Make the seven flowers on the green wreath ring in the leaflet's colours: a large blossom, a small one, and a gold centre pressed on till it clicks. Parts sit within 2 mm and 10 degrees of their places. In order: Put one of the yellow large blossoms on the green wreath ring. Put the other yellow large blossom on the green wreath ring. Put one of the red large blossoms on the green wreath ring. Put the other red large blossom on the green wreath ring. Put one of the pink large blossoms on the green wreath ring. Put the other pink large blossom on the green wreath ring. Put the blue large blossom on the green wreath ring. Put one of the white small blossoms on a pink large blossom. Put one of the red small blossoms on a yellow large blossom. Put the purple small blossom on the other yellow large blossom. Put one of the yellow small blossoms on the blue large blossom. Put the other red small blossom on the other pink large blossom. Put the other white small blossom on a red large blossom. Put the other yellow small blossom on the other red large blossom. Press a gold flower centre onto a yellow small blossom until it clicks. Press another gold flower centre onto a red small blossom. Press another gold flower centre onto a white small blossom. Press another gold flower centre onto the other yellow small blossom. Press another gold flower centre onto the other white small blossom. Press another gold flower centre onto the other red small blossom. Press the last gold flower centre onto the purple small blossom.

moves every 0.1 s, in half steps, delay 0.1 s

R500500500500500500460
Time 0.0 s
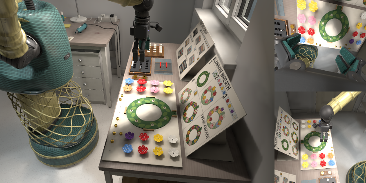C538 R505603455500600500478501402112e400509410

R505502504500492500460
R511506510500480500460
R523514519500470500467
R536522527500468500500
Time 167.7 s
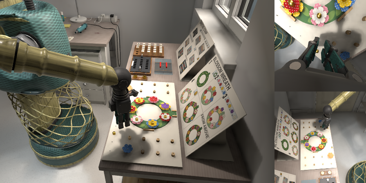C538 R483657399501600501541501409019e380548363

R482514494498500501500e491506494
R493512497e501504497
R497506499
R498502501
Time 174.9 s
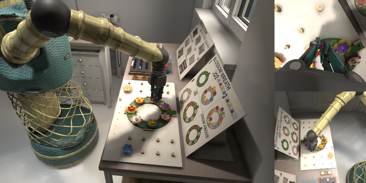C538 R526663452500600500541500409013e436546402

hold
R498498501
hold
hold
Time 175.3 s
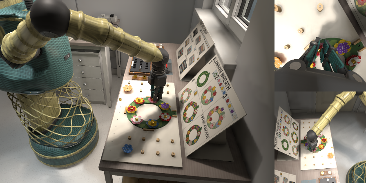C538 R526663452500600500541500409013e436546402

hold
R501500502501500502510
R501500502501500502506
R500500500500500500500
hold
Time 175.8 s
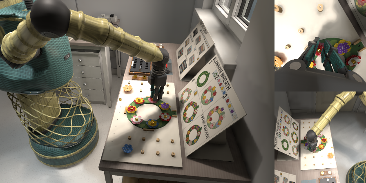C538 R526663453500600501541501409018e436546402

R500496500
R500488500
R491478501
R478468502
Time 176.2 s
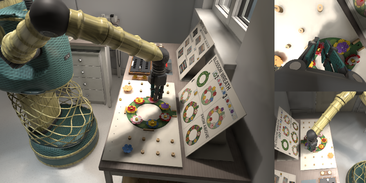C538 R526662452500600501541501409019e435545402

R454468502
R429478503e455470476
R412490505e447470471
R404496505e447470474
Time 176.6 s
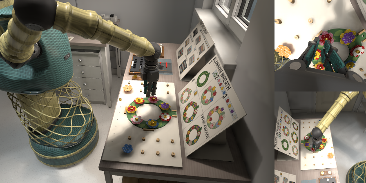C538 R514656453500600501541500409019e428539399

R403498506e446472477
R405500506e449474478
R413502504e454480482
R425504504e463484485
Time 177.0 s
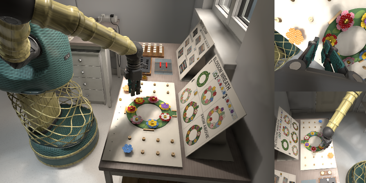C538 R494656455501600501541500409019e416533394

R439508504e472490489
R453514503e484494493
R469516503e493498497
R487512501e502502499
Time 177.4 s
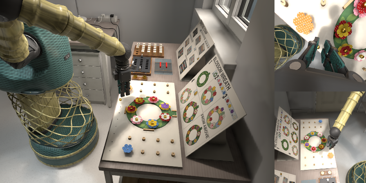C538 R481659455500600501541501409019e409530391

R496510500
R500506500
R500502500
hold
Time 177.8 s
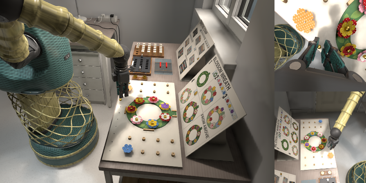C538 R481660455500600501541501409019e410530391

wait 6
R500508500
R500516500
R501524502
R501524502
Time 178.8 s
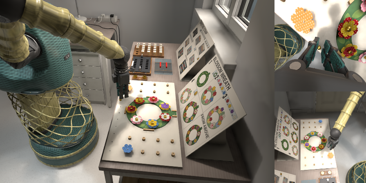C538 R481663455500600501541501409019e411531391

R500518500
R500510500
hold
hold
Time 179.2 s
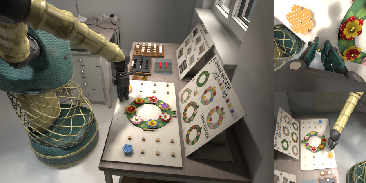C538 R481666455500600501541501409019e414532392

R500500500
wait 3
R499500503500500500490
hold
hold
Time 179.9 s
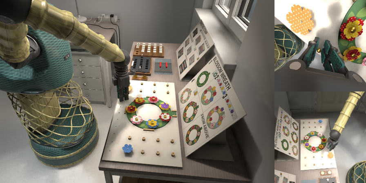C538 R481666455500600501541501409014e414532392

R500498500
R500494500
R500484500500500500495e491498494
R506470499500500500504e486496492
